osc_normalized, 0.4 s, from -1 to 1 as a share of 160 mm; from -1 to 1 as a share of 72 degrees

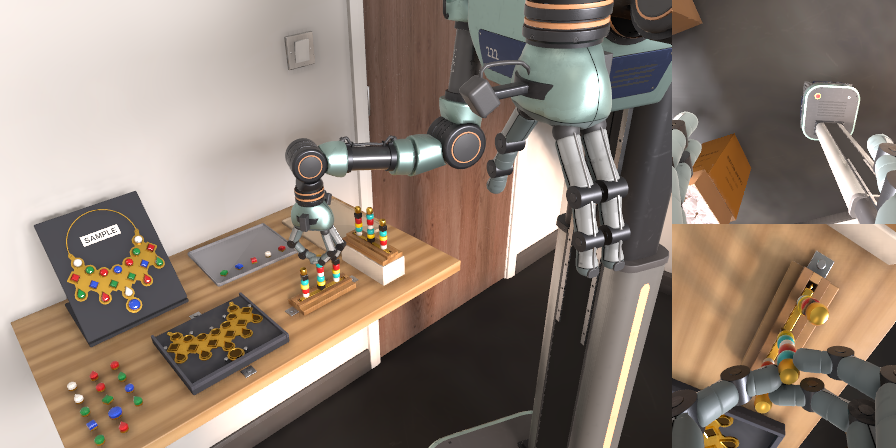R 426 -220 92, 0 0 -100, -79 61 0, 0, tips 0 -10 129, 12 14 131, -12 -3 128. L 349 385 495, 0 0 -100, 0 -100 0, 126, tips 0 75 145, 12 -74 147, -12 -74 147. Base. Camera 630 745 739, -22 -84 -49, -95 29 -8

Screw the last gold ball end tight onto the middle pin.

[0.003, -0.002, 0.001, 0.000, 0.000, 0.000, 0.90, 0.000, -0.075, 0.030, 0.000, 0.095, 0.032, 0.000, 0.055, 0.018, 0.000, 0.000, 0.000, 0.000, 0.000, 0.000, -1.00, 0.000, 0.000, 0.000, 0.000, 0.000, 0.000, 0.000, 0.000, 0.000, 0.000, 0.000, 0.000]
